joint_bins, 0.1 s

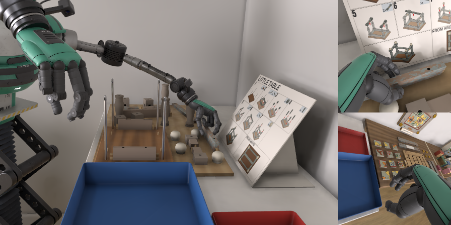R joints 112 78 -85 98 72 -78 40, 544 -435 306, 2 0 -100, 94 -33 2, 31, tips 15 24 124, 24 70 125, 6 70 126, -10 40 66, -21 39 59. L joints 82 48 -92 64 80 -26 53, 705 290 47, 19 -47 -86, -93 -36 0, 29, tips 15 -25 124, 24 -69 126, 6 -69 126, -10 -40 66, -22 -39 60. Torso joints 233. Base. Camera 840 -911 459, -23 93 -27, 97 25 4

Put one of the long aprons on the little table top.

128 128 128 128 128 128 128 82 128 128 128 128 128 128 128 128 128 128 128 128 128 128 128 128 128 128 128 128 128 128 45 129 118 127 126 133 128 126 133 129 128 128 128 128 128 128 128 128 128 128
